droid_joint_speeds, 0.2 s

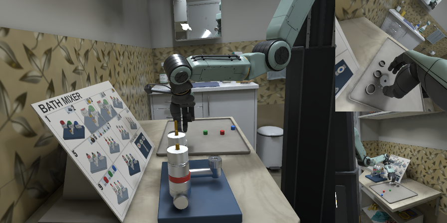R joints 31 24 70 -33 -111 114, 445 -354 66, 0 0 -100, -88 -47 0, 54, tips 19 20 149, 31 93 150, 9 93 150, -13 49 80. Torso joints 753. Base. Camera 1104 140 337, -75 -62 -23, -63 78 -7

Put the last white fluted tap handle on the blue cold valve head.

[-0.01, 0.02, -0.09, 0.02, 0.06, 0.05, 0.55, 0.000, 0.011, 0.000, 0.000, -0.012, -0.005, 0.000, -0.005, -0.005, 0.000, 0.000, 0.000, 0.000, 0.000, 0.000, 0.00]
